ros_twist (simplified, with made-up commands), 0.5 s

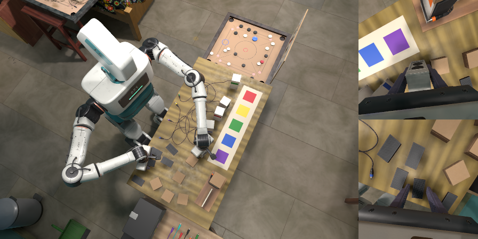R 372 -223 17, 0 0 -100, 45 -89 0, 57. L 571 18 34, 0 0 -100, -8 -100 0, 59. Base. Camera 719 -214 1416, -26 20 -95, 77 64 -7

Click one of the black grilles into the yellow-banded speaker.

right_twist: {linear: {x: 0.000, y: 0.000, z: 0.000}, angular: {x: 0.00, y: 0.00, z: 0.00}}
right_gripper: {position: 0.027}
left_twist: {linear: {x: 0.000, y: 0.000, z: 0.000}, angular: {x: 0.00, y: 0.00, z: 0.00}}
left_gripper: {position: 0.039}
cmd_vel: {linear: {x: 0.000, y: 0.000}, angular: {z: 0.000}}
